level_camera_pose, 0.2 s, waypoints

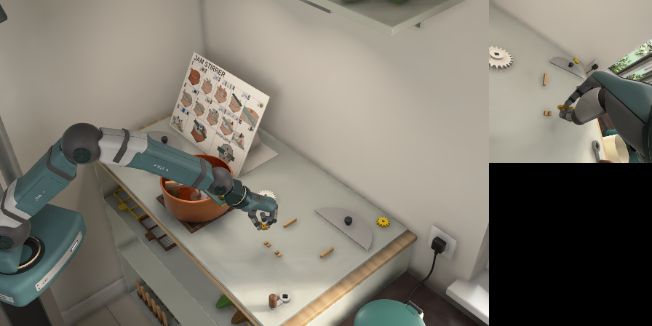R 15 1163 1118, 4 100 0, 99 -4 16, 3, tips 15 32 125, 16 57 125, 6 44 66. Base. Camera 1270, -2 64 77, 100 4 0
R504791530504600500599496516003t500500500i500500500m500500500 B500500500

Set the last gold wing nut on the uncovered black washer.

R495784539504600501597496522000t501514495i502487495m500500497
